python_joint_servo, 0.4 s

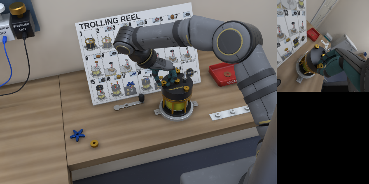R joints -3 51 43 75 -55 98 148, 490 137 962, 1 0 -100, -13 -99 -1, 11, tips 10 27 104, 20 51 105, 5 51 105. Torso joints 578. Base. Camera -220 350 1658, 70 -13 -70, -23 -97 -6
arm.servo_j([-0.048, 0.885, 0.743, 1.309, -0.958, 1.710, 2.589])
arm.gripper.move(0.011)
arm.move_thumb(0.010, 0.027, 0.104)
arm.move_index(0.020, 0.051, 0.105)
arm.move_middle(0.005, 0.051, 0.105)
torso.move(0.578)
base.move(0.000, 0.000, 0.000)

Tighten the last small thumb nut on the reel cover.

arm.servo_j([0.202, 0.587, 0.873, 1.855, -1.263, 1.141, 2.040])
arm.gripper.move(0.017)
arm.move_thumb(0.010, 0.024, 0.105)
arm.move_index(0.019, 0.054, 0.105)
arm.move_middle(0.005, 0.053, 0.105)
torso.move(0.579)
